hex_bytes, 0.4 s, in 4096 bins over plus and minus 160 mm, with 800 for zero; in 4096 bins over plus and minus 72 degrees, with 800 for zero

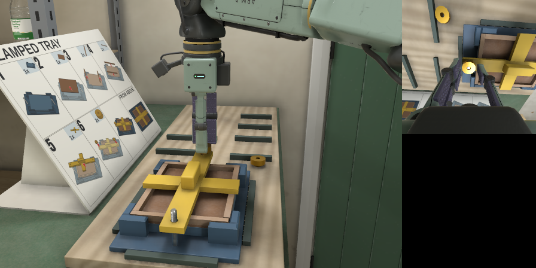R 0 233 638, -1 100 0, -11 0 -99, 35. Base. Camera 326, -1 33 94, 100 2 0

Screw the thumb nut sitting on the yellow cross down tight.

7FE7FF8058087FF269B45800800800
